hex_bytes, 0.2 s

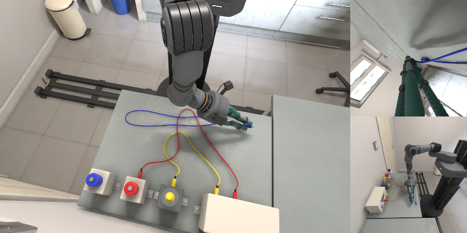R 264 664 278, 82 55 -13, -55 83 6, 15. Base. Camera 722, 0 91 42, 100 0 0

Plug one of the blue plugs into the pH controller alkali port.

8A673F7B57FD977910FF5800800800
